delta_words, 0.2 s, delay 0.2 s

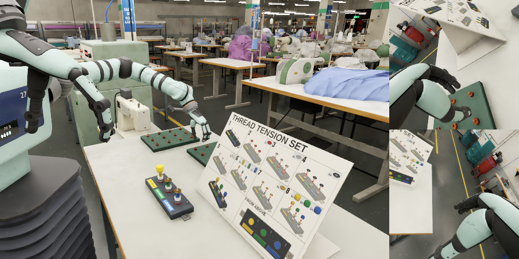R -154 112 293, 0 100 0, 99 0 -15, 81, tips 13 -10 103, 18 89 104, 3 90 105. L 17 422 978, 2 100 -2, -78 3 62, 34, tips 13 -16 105, 20 -62 105, 6 -63 106. Base. Camera 1336, 0 37 93, 100 1 0

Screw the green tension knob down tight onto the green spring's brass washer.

R right 0 L right 29 away 33 ccw 18 close 1t500501500i500500500m500500500 B500500500
